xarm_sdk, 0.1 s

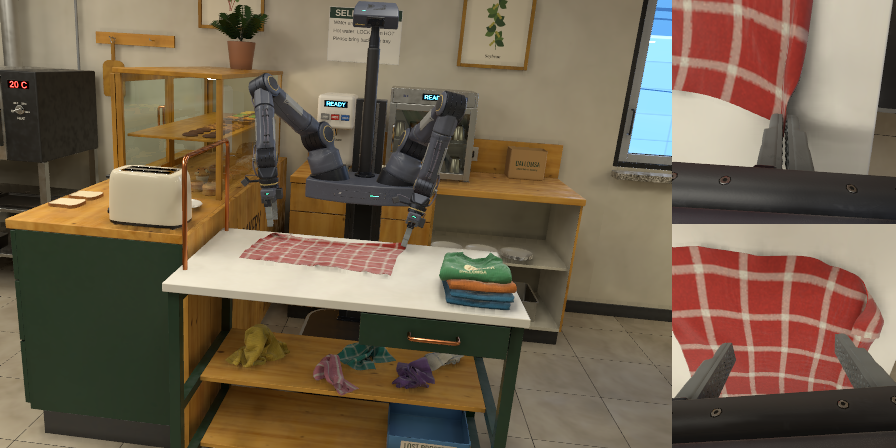R 474 -288 882, 0 13 -99, -100 -7 -1, 95. L 362 194 805, 23 -25 -94, -97 2 -24, 3. Base. Camera 2503 169 1452, -96 -11 -27, -13 99 6
right.set_servo_cartesian([474.2, -287.8, 882.5, -179.2, 7.7, -85.9])
right.set_gripper_position(732)
left.set_servo_cartesian([361.8, 193.6, 805.3, -165.4, -13.8, -94.8])
left.set_gripper_position(22)
base.move(0.0, 0.0, 0.0)

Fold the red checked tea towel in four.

right.set_servo_cartesian([472.9, -288.0, 881.7, -179.3, 7.7, -85.4])
right.set_gripper_position(678)
left.set_servo_cartesian([361.6, 193.4, 805.5, -165.4, -13.8, -94.8])
left.set_gripper_position(36)
base.move(0.0, -0.2, 0.0)
